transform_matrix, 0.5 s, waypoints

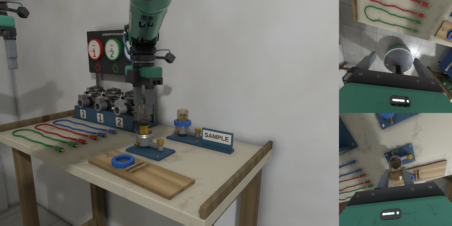R 728 -159 126, -1 0 -100, -22 -97 0, 37. L 511 156 253, -1 -1 -100, 0 -100 1, 110. Camera 139 -613 296, 82 51 -24, 53 -85 0
right matrix: 0.975 -0.224 -0.011 0.728 -0.224 -0.975 0.001 -0.159 -0.011 0.001 -1.000 0.126; gripper: 0.037
left matrix: 1.000 0.000 -0.009 0.511 0.000 -1.000 -0.006 0.156 -0.009 0.006 -1.000 0.253; gripper: 0.110

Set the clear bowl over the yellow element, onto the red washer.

right matrix: 0.975 -0.224 -0.009 0.728 -0.224 -0.975 0.001 -0.160 -0.009 0.001 -1.000 0.106; gripper: 0.033
left matrix: 1.000 0.000 -0.009 0.512 0.000 -1.000 -0.006 0.156 -0.009 0.006 -1.000 0.253
